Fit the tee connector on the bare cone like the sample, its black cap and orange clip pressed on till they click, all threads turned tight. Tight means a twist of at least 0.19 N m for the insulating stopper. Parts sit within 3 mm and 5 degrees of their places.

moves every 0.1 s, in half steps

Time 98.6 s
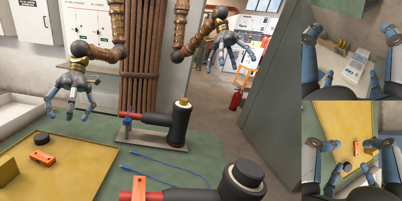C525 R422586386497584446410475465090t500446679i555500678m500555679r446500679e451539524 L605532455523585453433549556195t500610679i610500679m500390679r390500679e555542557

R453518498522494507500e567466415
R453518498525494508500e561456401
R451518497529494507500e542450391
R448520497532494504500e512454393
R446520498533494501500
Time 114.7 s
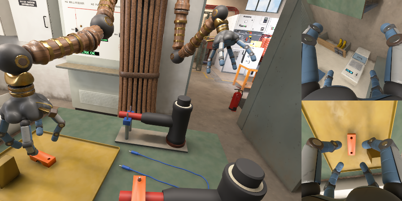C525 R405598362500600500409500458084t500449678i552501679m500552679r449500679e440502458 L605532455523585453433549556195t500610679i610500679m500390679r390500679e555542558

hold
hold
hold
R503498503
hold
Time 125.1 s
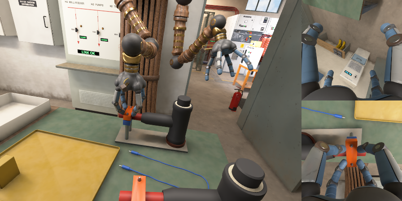C525 R481585408500600499439500579049t500465678i533500678m500534677r467499677e500525511 L605543455523585453433549556195t500610679i610500679m500390679r390500679e555553557

R497488500502500499500t500499500i501500500m500501500r499500500
R497488500t500498500i502500500m500502500r498500500
R498490501t500498500
R497492503t500498500i502499500m499502500
Ri503500500m499503500r497501500
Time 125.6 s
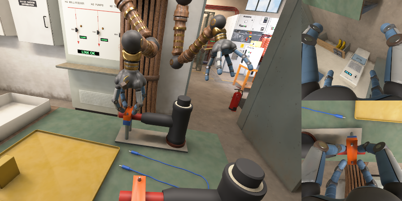C525 R481582408500600500439500579055t500462678i536500678m500536678r464499678e500524510 L605543455523585453433549556195t500610679i610500679m500390679r390500679e555553557

Rt500498501i504500501m500503501r496501501
Rm500503501
hold
Rt500504500i496500500m500496500r504500500
R498502501t500510500i490500500m500490500r510500500
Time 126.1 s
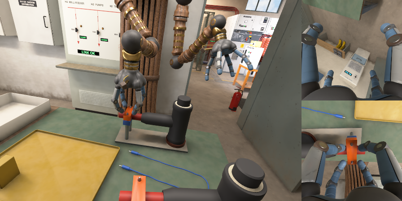C525 R481582408500600500439500579055t500463679i537500679m500537679r463500679e500524510 L605543455523585453433549556195t500610679i610500679m500390679r390500679e555553557

Rt500512500i488500500m500489500r512500500
Rt500508500i492500500r508500500
R496502501t500505498i492500497m500492497r508500497
R496508501t500509495i485500492m500484492r515500492
R497516503t500513492i479499488m499479488r521501488
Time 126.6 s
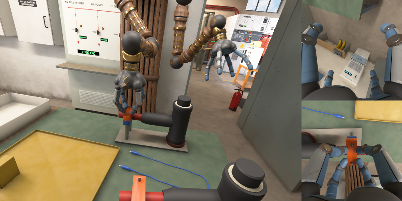C525 R481583408500600500439500579036t500473678i527503678m503528678r473497678e500524510 L605543455523585453433549556195t500610679i610500679m500390679r390500679e555553557

R497520503t500514492i477498487m498477487r522502487
R497524503t500516492i476496487m496476487r523503487
R495530504t500516492i475495486m495476487r523504487
R495532504
hold
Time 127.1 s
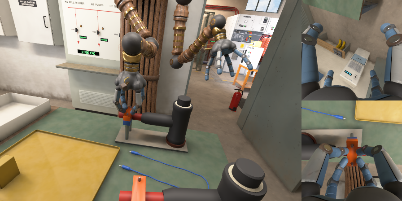C525 R481584408500600498438501579033t500474677i527505677m505526676r475495676e499524510 L605542456523585453433549556195t500610679i610500679m500390679r390500679e555553557

hold
R495522504
R495514504
R495504504
R495498504
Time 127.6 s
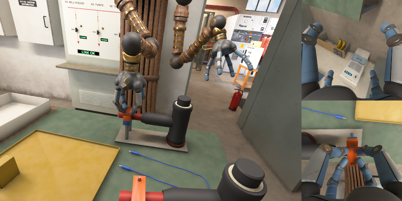C525 R481584408500600499438501579033t500475677i526506677m505526677r475496676e500524510 L605543455523585453433549556195t500610679i610500679m500390679r390500679e555553557

R495496504
hold
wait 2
Rt500515492i476496486m496477487r522504487
R497498503t500505496i488496492m496488492r510504493
Rt500486500i510496499m496511499r488504500
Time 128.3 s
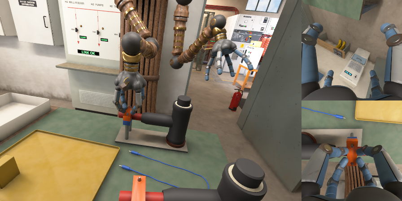C525 R481584408500600499438501579033t500474677i526505677m505526677r475495676e500524510 L605543455523585453433549556195t500610679i610500679m500390679r390500679e555553557

Rt500474502i526496502m496527502r472504502
Rt500471503i530496503m496531503r469504503
Rt500483502i521498503m498521503r479502503
R497486503i508498501m498508501r492501501
R497470503t500499500i502499500
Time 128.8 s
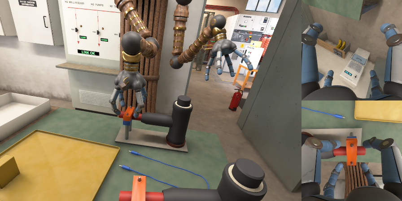C525 R481582408500600500439500579091t500445679i555500679m500555679r445500679e500524510 L605543455523585453433549556195t500610679i610500679m500390679r390500679e555553557

R497450505497500500500
R495436515493500498500t500501500
R487432532484500493500
R483436548475500489500
R480442557471500491500
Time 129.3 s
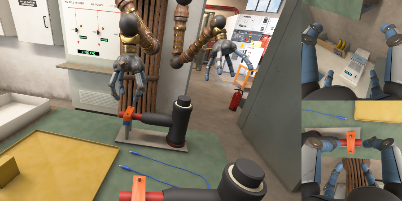C525 R479566413505599487439513578090t500445679i555500679m500555679r445500679e502525519 L605543455523585453433549556195t500610679i610500679m500390679r390500679e555553557

R478448558470500489500
R477454556470500489500
R478456555473500489500
R480460548475500489500
R484466540478500493500
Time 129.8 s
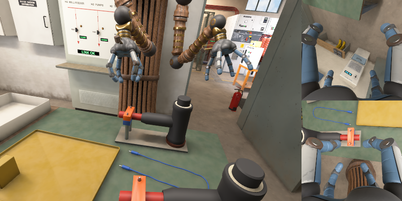C525 R474553427515590460442541571090t500446679i555500679m500555679r445500679e498532544 L605543455523585453433549556195t500610679i610500679m500390679r390500679e555553557

R486474530485500495500e505494546
R491484521492500496500e516486525
R493492511496500498500e513490510
hold
hold
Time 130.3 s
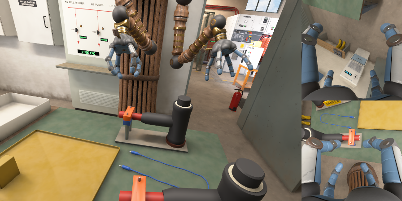C525 R472548431517586452443549566090t500446679i555500679m500555679r445500679e500530552 L605543455523585453433549556195t500610679i610500679m500390679r390500679e555553557

hold
hold
hold
hold
R498500501
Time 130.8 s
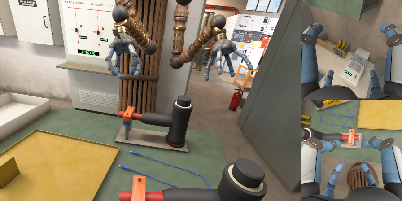C525 R472548431517586452443548567090t500446679i555500679m500555679r445500679e500530551 L605543455523585453433549556195t500610679i610500679m500390679r390500679e555553557

hold
hold
hold
hold
hold
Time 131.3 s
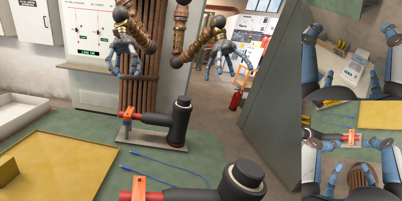C525 R472549431517586452443548567090t500446679i555500679m500555679r445500679e500530551 L605543455523585453433549556195t500610679i610500679m500390679r390500679e555553557

done
